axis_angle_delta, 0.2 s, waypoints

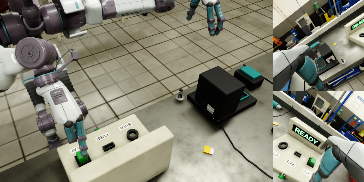R 815 -60 163, 5 -1 -100, 100 0 5, 85, tips 21 -14 152, 22 129 153, 8 54 93. L 653 548 282, 0 0 -100, -100 0 0, 119, tips 21 14 152, 30 -130 154, 6 -130 154. Camera 1287 -132 743, -63 38 -68, 52 86 0

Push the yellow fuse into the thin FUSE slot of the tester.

right position: -0.7 2.1 -0.2; rotation: 0.03 0.04 -1.00 0.5; gripper: 7.0; thumb: 0.0 1.4 0.2; index: 0.0 -0.8 0.2; middle: 0.0 0.0 0.0
left position: 0.0 0.0 0.0
